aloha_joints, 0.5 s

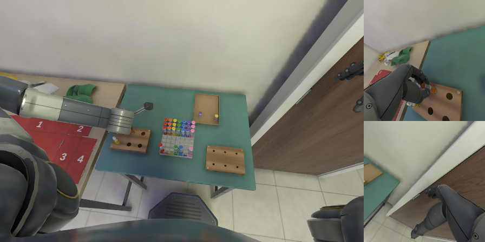R joints 81 75 -54 100 73 -91 8, 452 -420 1210, 0 0 -100, 100 0 0, 96, tips 15 -12 123, 21 106 124, 4 106 125, -13 107 122, -28 104 102. L joints 50 89 -133 116 -147 74 -48, 406 276 947, 0 -1 -100, -74 -68 1, 8, tips 16 -36 124, 24 -60 125, 6 -60 125, -10 -40 63, -21 -40 57. Torso joints 700. Base. Head 7 59. Camera 101 8 1546, 51 6 -86, 12 -99 0
[0.878, 1.560, -2.318, 2.027, -2.563, 1.293, -0.830, 0.09, 0.016, -0.036, 0.124, 0.024, -0.060, 0.125, 0.006, -0.060, 0.125, -0.010, -0.040, 0.063, -0.021, -0.040, 0.057, 1.421, 1.316, -0.940, 1.748, 1.277, -1.585, 0.144, 1.00, 0.015, -0.012, 0.123, 0.021, 0.106, 0.124, 0.004, 0.106, 0.125, -0.013, 0.107, 0.122, -0.028, 0.104, 0.102, 0.700, 0.000, 0.000, 0.000, 0.118, 1.028]

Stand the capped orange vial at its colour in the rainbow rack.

[0.913, 1.748, -2.091, 2.179, -2.326, 1.335, -1.012, 0.00, 0.017, -0.054, 0.117, 0.022, -0.049, 0.122, 0.005, -0.051, 0.121, -0.010, -0.040, 0.060, -0.021, -0.041, 0.054, 1.423, 1.310, -0.944, 1.752, 1.273, -1.581, 0.143, 1.00, 0.015, -0.012, 0.123, 0.021, 0.106, 0.124, 0.004, 0.106, 0.125, -0.013, 0.107, 0.122, -0.028, 0.104, 0.102, 0.703, 0.000, 0.000, 0.000, 0.117, 1.027]
